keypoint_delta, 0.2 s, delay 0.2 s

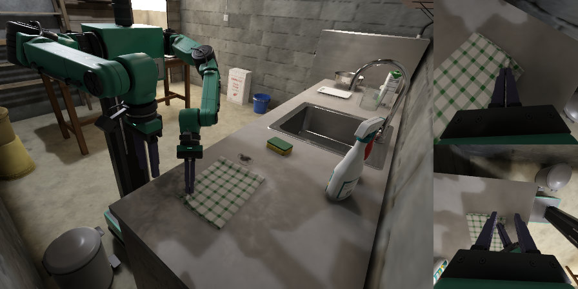R -148 340 420, 0 100 0, -77 0 64, 39. L -58 482 498, 6 74 -67, -100 -1 -9, 2. Camera 1411, 3 53 85, 100 -5 0

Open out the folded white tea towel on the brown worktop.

R500500500 L508486504495500500504501502
